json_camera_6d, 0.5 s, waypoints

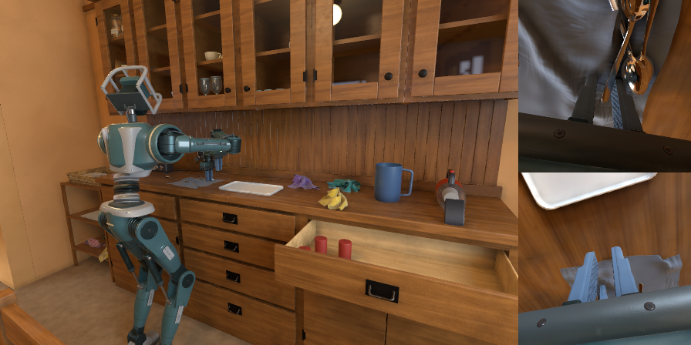R -246 -25 1728, 3 98 20, -53 18 -83, 18. L -326 46 1853, 3 98 20, 57 -18 80, 19. Base. Camera 599, -3 -98 -20
{"right": {"position": [-0.246, -0.025, 1.728], "rotation": [0.848, 0.083, -0.524, -0.529, 0.184, -0.828], "gripper": 0.018}, "left": {"position": [-0.326, 0.046, 1.853], "rotation": [-0.818, -0.088, 0.569, 0.575, -0.178, 0.799], "gripper": 0.019}, "base": [0.000, 0.000, 0.000]}

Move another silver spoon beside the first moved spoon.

{"right": {"position": [-0.246, -0.025, 1.728], "rotation": [0.848, 0.083, -0.524, -0.529, 0.184, -0.828], "gripper": 0.018}, "left": {"position": [-0.341, 0.045, 1.861], "rotation": [-0.818, -0.088, 0.569, 0.575, -0.178, 0.799], "gripper": 0.019}, "base": [0.000, 0.000, 0.000]}
